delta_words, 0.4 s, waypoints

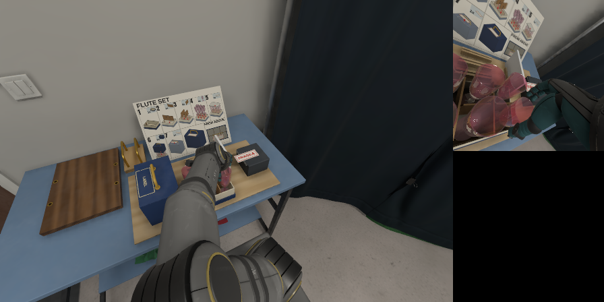R -10 527 424, 3 100 1, 35 -2 94, 66, tips 13 0 105, 18 78 105, 3 78 105. Base. Camera 1512, 0 71 71, 100 0 0

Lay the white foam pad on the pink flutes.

R left 1 up 24 tipaway 0 open 4t500498500i500502500m500502500 B500500500
